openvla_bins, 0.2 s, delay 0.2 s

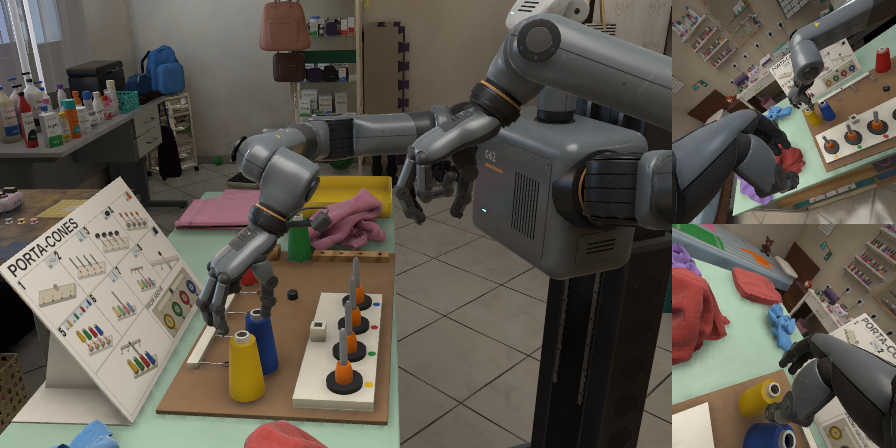R -140 139 928, 2 93 37, -84 21 -50, 56, tips 17 10 123, 27 83 125, 6 83 124, -13 40 66. L 132 -21 799, 3 93 37, 100 -6 7, 34, tips 17 -21 124, 26 -72 124, 6 -73 125, -13 -40 66. Camera 623, -3 -93 -37

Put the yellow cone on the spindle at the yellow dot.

127 130 128 128 128 128 151 128 128 128 128 128 128 128 128 128 128 128 128 128 128 128 128 128 128 91 128 128 128 128 128 128 128 128 128 128 128 128
